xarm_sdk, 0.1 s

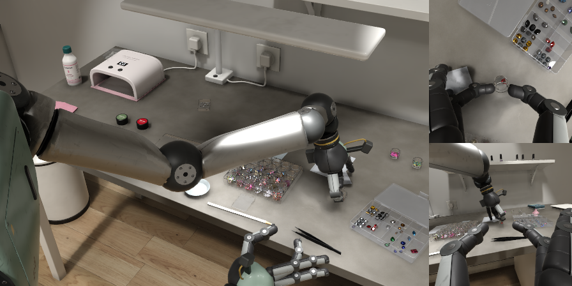R 554 112 91, 81 56 18, 58 -82 -1, 40, tips 0 -30 145, 23 99 133, 0 28 146, -23 99 133. L 761 270 21, 25 -19 -95, -47 -88 5, 19, tips 0 21 128, 23 -88 139, 0 -16 130, -23 -89 139. Camera 283 -529 860, 17 78 -60, 97 -24 -4
right.set_servo_cartesian([553.5, 111.8, 91.1, -3.8, -79.8, -141.1])
right.set_gripper_position(269)
right.move_thumb(0.0, -29.6, 144.7)
right.move_index(23.0, 98.6, 132.7)
right.move_middle(0.0, 28.0, 146.4)
right.move_ring(-23.0, 98.7, 132.6)
left.set_servo_cartesian([761.3, 270.3, 20.9, 176.9, -18.0, -27.2])
left.set_gripper_position(127)
left.move_thumb(0.0, 20.6, 128.3)
left.move_index(23.0, -88.2, 139.5)
left.move_middle(0.0, -16.0, 130.0)
left.move_ring(-23.0, -88.5, 139.2)

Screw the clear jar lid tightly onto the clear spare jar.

right.set_servo_cartesian([553.8, 112.1, 90.8, -3.9, -79.8, -141.0])
right.set_gripper_position(273)
right.move_thumb(0.0, -30.3, 144.5)
right.move_index(23.0, 102.1, 129.2)
right.move_middle(0.0, 28.3, 146.3)
right.move_ring(-23.0, 102.1, 129.2)
left.set_servo_cartesian([760.6, 269.4, 17.7, 176.4, -18.2, -27.0])
left.set_gripper_position(27)
left.move_thumb(0.0, 18.3, 128.0)
left.move_index(23.0, -89.2, 139.5)
left.move_middle(0.0, -11.4, 128.5)
left.move_ring(-23.0, -89.5, 139.2)
